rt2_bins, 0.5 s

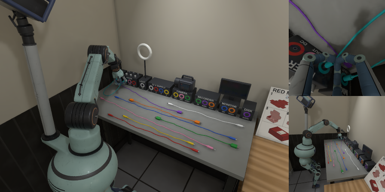R 613 299 33, 27 -1 -96, -18 98 -6, 0, tips 0 -10 132, 3 1 131, -5 5 131. Base. Camera -436 -607 786, 70 46 -54, 52 -85 -4

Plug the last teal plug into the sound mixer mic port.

0 134 128 129 128 125 128 220 128 128 128 128 128 128 128 128 128 128 128 128
